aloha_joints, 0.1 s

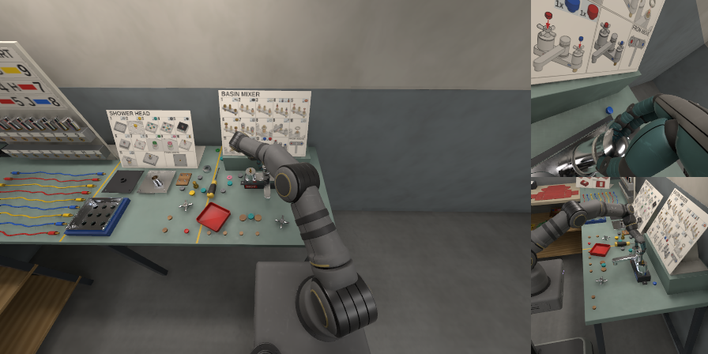R joints -17 58 22 56 -55 83 116, 583 156 923, 1 0 -100, 33 -94 0, 29, tips 13 19 104, 20 60 105, 6 62 105. Torso joints 559. Base. Head 0 50. Camera 18 159 1527, 64 0 -77, 0 -100 0
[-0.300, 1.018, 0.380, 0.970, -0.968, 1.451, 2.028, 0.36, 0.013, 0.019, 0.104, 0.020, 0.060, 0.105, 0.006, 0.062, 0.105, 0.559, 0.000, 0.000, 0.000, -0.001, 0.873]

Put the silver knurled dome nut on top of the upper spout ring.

[-0.292, 1.005, 0.384, 0.995, -0.973, 1.432, 2.007, 0.18, 0.013, 0.028, 0.102, 0.020, 0.055, 0.104, 0.006, 0.056, 0.103, 0.559, 0.000, 0.000, 0.000, -0.001, 0.873]
